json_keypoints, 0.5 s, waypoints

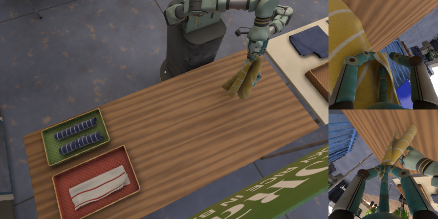R 589 -50 451, 45 -9 -89, -35 89 -27, 0, tips 0 -6 148, 6 7 148, -5 7 148. L 638 9 216, 68 -28 -67, 38 92 0, 36, tips 0 25 147, 23 -13 146, -23 -14 146. Base. Camera 933 -688 1203, -34 16 -93, 42 91 1
{"right": {"points": [535.3, -38.4, 557.6, 592.6, -58.7, 453.6, 585.6, -40.8, 448.1], "thumb": [0.0, -6.1, 148.1], "index": [6.2, 6.6, 147.9], "middle": [-4.9, 6.7, 147.9]}, "left": {"points": [555.8, 43.4, 297.0, 648.8, 35.3, 216.6, 627.2, -16.4, 216.4], "thumb": [0.0, 24.9, 146.5], "index": [22.6, -13.2, 146.4], "middle": [-23.3, -13.7, 146.2]}, "base": [0.0, 0.0, 0.000]}

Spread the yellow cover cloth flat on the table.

{"right": {"points": [535.3, -37.9, 557.9, 596.4, -67.7, 456.9, 581.8, -30.9, 445.6], "thumb": [0.0, 14.5, 135.4], "index": [-17.3, -9.5, 129.5], "middle": [17.7, -10.2, 129.3]}, "left": {"points": [556.0, 44.0, 297.0, 645.8, 27.7, 216.5, 630.2, -8.9, 216.4], "thumb": [0.0, 15.1, 146.5], "index": [15.3, -8.4, 146.5], "middle": [-16.8, -10.0, 146.3]}, "base": [0.0, 0.4, 0.000]}
